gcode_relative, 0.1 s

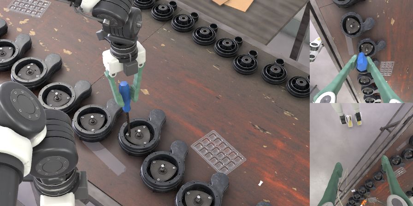R 425 86 405, 0 0 -100, 0 100 0, 124. L 566 549 199, 2 -9 -100, 93 37 -1, 23. Camera 503 -343 1241, 10 64 -77, 99 -12 3

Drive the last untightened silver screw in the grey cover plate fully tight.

T1 G91 G1 X0.0 Y0.1 Z0.0
T2 G91 G1 X0.7 Y0.6 Z0.2 A-0.2 B1.1 C11.0 S0.0
